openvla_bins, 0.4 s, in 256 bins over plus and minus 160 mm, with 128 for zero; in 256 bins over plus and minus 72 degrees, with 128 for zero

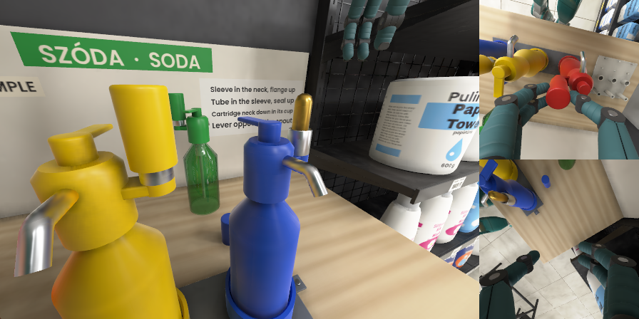R 190 -171 253, -1 93 37, 17 -36 92, 59, tips 0 -39 145, 12 38 147, -12 37 147. L -213 -29 79, 0 93 37, -87 18 -45, 26, tips 0 22 145, 12 -22 146, -12 -20 146. Base. Camera 301, 0 -93 -37

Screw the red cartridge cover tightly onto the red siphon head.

128 128 128 128 128 128 121 128 128 128 128 128 128 128 128 128 128 127 128 128 113 123 66 128 143 132 128 115 131 128 116 131 128 128 128
